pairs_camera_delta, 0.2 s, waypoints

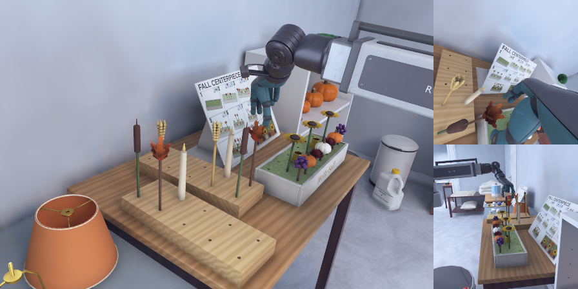R 114 -76 939, 3 89 45, -19 -44 88, 65, tips 15 8 122, 24 88 123, 6 88 123, -9 31 78, -18 33 70. Base. Camera 579, 9 -90 -42

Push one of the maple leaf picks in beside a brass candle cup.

position x=-3 y=+8 z=+9 grip=+1 thumb thumb_x=+0 thumb_y=+0 thumb_z=+0 index index_x=+0 index_y=+0 index_z=+0 middle middle_x=+0 middle_y=+0 middle_z=+0 ring ring_x=+0 ring_y=+0 ring_z=+0 little little_x=+0 little_y=+0 little_z=+0 | base forward=+0 left=+0 turn_left=+0.0
